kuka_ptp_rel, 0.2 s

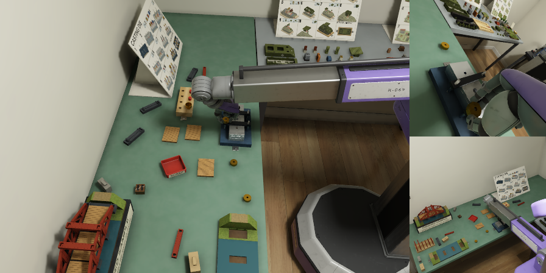R joints 1 81 291 -19 -113 147, 724 -81 78, 0 0 -100, -87 -49 0, 17, tips 14 31 122, 24 64 122, 6 62 123, -8 28 65, -17 31 57. Torso joints 702. Base. Camera 758 806 975, 3 -66 -75, -100 -7 2

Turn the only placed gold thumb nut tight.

PTP_REL {A1 -0.26, A2 -0.05, A3 -2.6, A4 -0.64, A5 0.60, A6 -1.20}
GRIP(3.0)
SET_thumb({thumb_x -2.3, thumb_y -14.8, thumb_z 5.2})
SET_index({index_x 1.0, index_y 8.2, index_z 2.0})
SET_middle({middle_x 0.0, middle_y 7.9, middle_z 3.5})
